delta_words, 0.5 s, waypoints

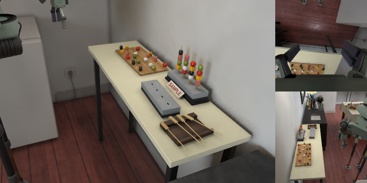R -376 379 1233, 0 100 0, -52 0 86, 120. Base. Camera 598, 2 53 85, 100 -4 0

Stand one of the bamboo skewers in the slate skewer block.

R right 0 tipaway 0 B504439497
